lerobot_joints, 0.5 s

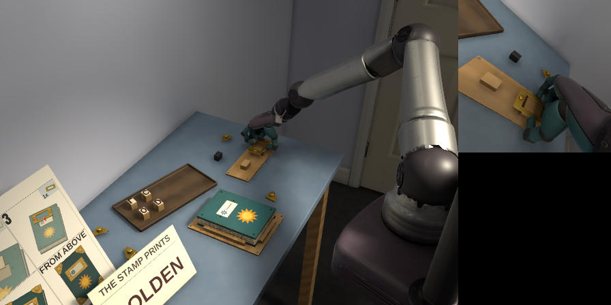R joints 52 70 44 81 -35 16 -29, 640 -164 17, 0 0 -100, 95 32 0, 25, tips 16 18 107, 16 74 108, 6 43 74, -10 40 66, -22 39 60. Torso joints 708. Base. Camera -198 748 887, 59 -55 -58, -68 -73 0
{"j1.pos": 51.6, "j2.pos": 70.3, "j3.pos": 44.0, "j4.pos": 81.1, "j5.pos": -34.5, "j6.pos": 16.4, "j7.pos": -28.7, "grip.pos": 26, "thumb_x.pos": 16.3, "thumb_y.pos": 18.1, "thumb_z.pos": 107.2, "index_x.pos": 16.3, "index_y.pos": 73.6, "index_z.pos": 108.3, "middle_x.pos": 6.2, "middle_y.pos": 43.2, "middle_z.pos": 73.8, "ring_x.pos": -10.1, "ring_y.pos": 40.0, "ring_z.pos": 65.8, "little_x.pos": -21.5, "little_y.pos": 38.7, "little_z.pos": 59.7, "t1.pos": 708.1, "forward.pos": 0.0, "left.pos": 0.0, "turn_left.pos": 0.0}

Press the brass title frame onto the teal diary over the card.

{"j1.pos": 51.6, "j2.pos": 70.2, "j3.pos": 44.0, "j4.pos": 81.1, "j5.pos": -34.5, "j6.pos": 16.5, "j7.pos": -28.6, "grip.pos": 11, "thumb_x.pos": 17.0, "thumb_y.pos": 29.4, "thumb_z.pos": 104.2, "index_x.pos": 18.0, "index_y.pos": 62.5, "index_z.pos": 103.6, "middle_x.pos": 6.2, "middle_y.pos": 43.3, "middle_z.pos": 68.6, "ring_x.pos": -10.0, "ring_y.pos": 40.3, "ring_z.pos": 60.9, "little_x.pos": -20.2, "little_y.pos": 39.2, "little_z.pos": 55.8, "t1.pos": 708.0, "forward.pos": -0.1, "left.pos": 0.0, "turn_left.pos": 0.0}
